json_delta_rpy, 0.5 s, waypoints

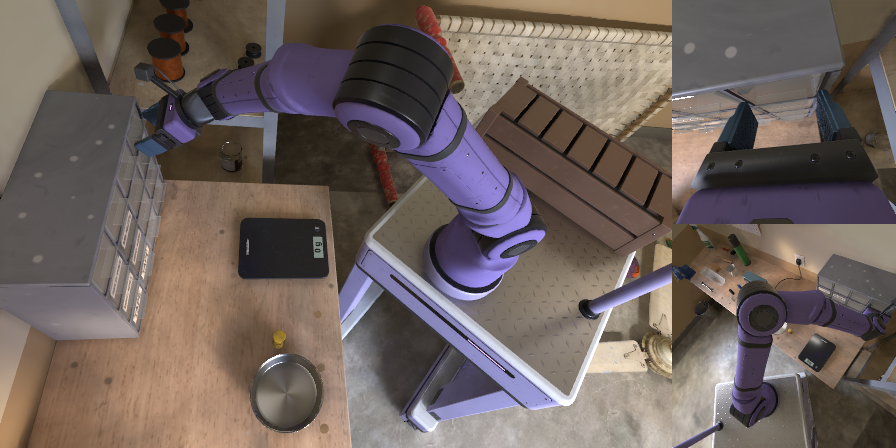R 572 -722 256, 57 -56 -60, -71 -71 0, 74. Camera 830 -149 896, -49 -22 -84, -64 75 18

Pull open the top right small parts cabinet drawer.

{"arm": {"position": {"x": 1.3, "y": -0.3, "z": -0.1}, "rotation": {"roll": -0.3, "pitch": -0.2, "yaw": 0.0}, "grip": 0.60}}
